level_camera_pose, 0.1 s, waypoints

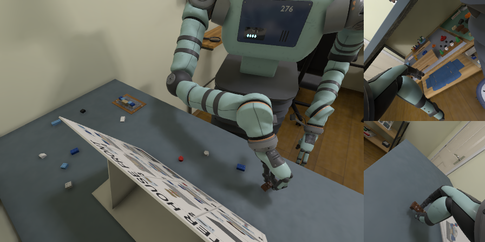R 218 447 228, 2 100 -5, 44 -5 -89, 4, tips 13 26 104, 13 50 105, 6 37 54. L 472 646 452, 0 100 0, 40 0 92, 81, tips 13 10 103, 18 -89 104, 3 -90 105. Base. Camera 1286, -3 68 73, 100 4 0
R554612307502600495544495411004t500500500i500500500m500500500 L618661363500600500540500592081t500500500i500500500m500500500 B500500500

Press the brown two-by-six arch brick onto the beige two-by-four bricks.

R539611321502600495533495406000t501512496i502489496m500501498
